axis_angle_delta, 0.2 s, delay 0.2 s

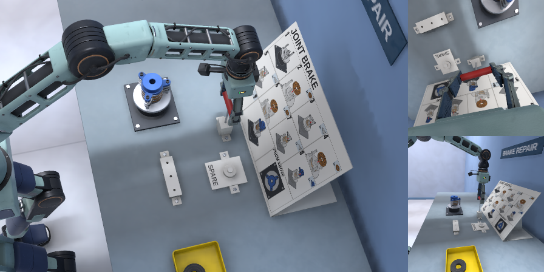R 665 55 965, 1 0 -100, 3 100 0, 78. Base. Camera 278 -641 2384, 19 39 -90, 96 -25 9

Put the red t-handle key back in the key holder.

position: 0.0 0.0 -1.3; gripper: 6.8
